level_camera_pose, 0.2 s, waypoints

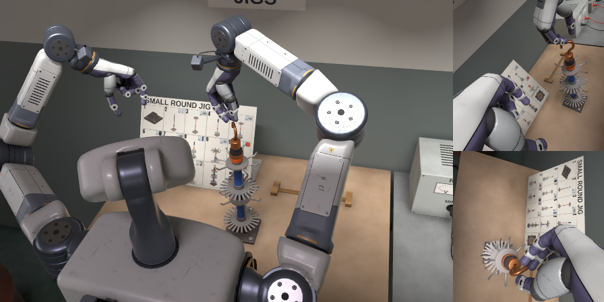R -39 636 927, 29 90 -31, -62 43 66, 14, tips 15 32 125, 21 61 125, 4 61 125, -13 62 122, -28 64 110. L -289 596 944, 15 97 -21, -81 0 -59, 36, tips 15 -12 125, 15 -82 125, 7 -44 74, -10 -41 66, -21 -39 60. Base. Camera 1075, -5 63 78, 100 8 0
R490659482529590469438543566014t500500500i500500500m500500500r500500500l500500500 L428649486515597479419500441036t500500500i500500500m500500500r500500500l500500500 B500500500

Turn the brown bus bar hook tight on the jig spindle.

R491659481541590489413543525014i500499500m499500500 L428649486515597479419500441037i500500501
